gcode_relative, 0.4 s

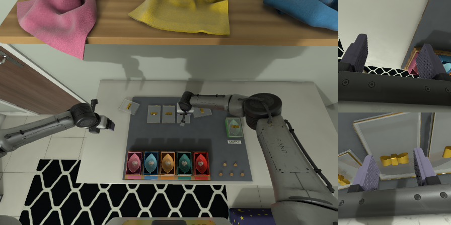R 519 -93 40, 0 0 -100, 1 100 0, 58. L 392 335 167, 0 0 -100, -1 -100 0, 81. Base. Head 0 69. Camera 216 0 823, 36 0 -93, 0 -100 0

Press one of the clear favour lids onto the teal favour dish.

T1 G91 G1 X-0.1 Y-0.2 Z-7.3 A0.0 B0.0 C0.0 S36.7
